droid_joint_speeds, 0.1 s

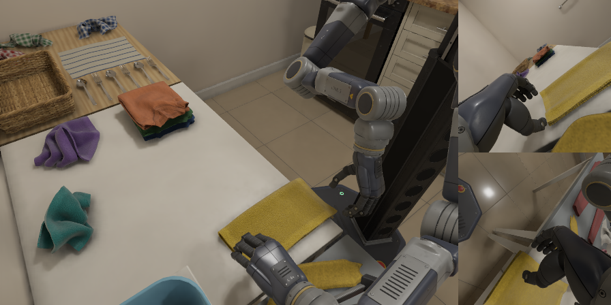R joints -33 46 -58 84 32 -88 -30, 261 217 841, 43 -19 -88, -39 84 -37, 50, tips 15 14 124, 21 79 125, 4 79 125, -13 80 122, -27 82 109. L joints 64 42 -42 56 94 -94 -94, 495 343 841, 24 -44 -87, -34 80 -50, 50, tips 15 -15 124, 21 -79 126, 4 -79 125, -13 -80 122, -27 -82 109. Torso joints 558. Base. Camera 590 592 1415, -10 -69 -71, -99 15 0

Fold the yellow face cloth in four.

[0.10, -0.06, 0.14, 0.12, 0.07, 0.01, 0.13, 0.48, 0.000, 0.000, 0.000, 0.000, 0.000, 0.000, 0.000, 0.000, 0.000, 0.000, 0.000, 0.000, 0.000, 0.000, 0.000, 0.09, -0.09, 0.04, 0.21, 0.00, 0.01, 0.14, 0.48, 0.000, 0.000, 0.000, 0.000, 0.000, 0.000, 0.000, 0.000, 0.000, 0.000, 0.000, 0.000, 0.000, 0.000, 0.000, 0.000, 0.000, 0.000, 0.00]
